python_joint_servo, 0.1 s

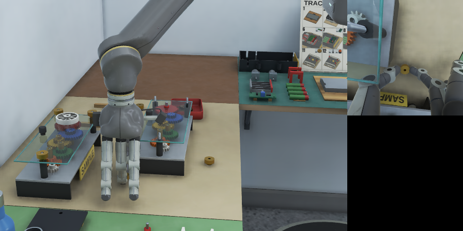R joints -29 84 12 48 -32 57 -73, 649 396 23, 0 0 -100, -15 99 0, 21, tips 0 -24 175, 30 119 162, 0 20 177, -30 115 165. Torso joints 899. Base. Camera 400 1452 603, 11 -92 -37, -99 -13 1
arm.servo_j([-0.498, 1.463, 0.217, 0.843, -0.554, 1.002, -1.278])
arm.gripper.move(0.021)
arm.move_thumb(0.000, -0.024, 0.175)
arm.move_index(0.030, 0.119, 0.162)
arm.move_middle(0.000, 0.020, 0.177)
arm.move_ring(-0.030, 0.115, 0.165)
torso.move(0.899)
base.move(0.000, 0.000, 0.000)

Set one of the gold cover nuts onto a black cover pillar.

arm.servo_j([-0.496, 1.448, 0.218, 0.859, -0.553, 1.001, -1.277])
arm.gripper.move(0.007)
arm.move_thumb(0.000, -0.016, 0.173)
arm.move_index(0.030, 0.110, 0.169)
arm.move_middle(0.000, 0.010, 0.174)
arm.move_ring(-0.030, 0.110, 0.169)
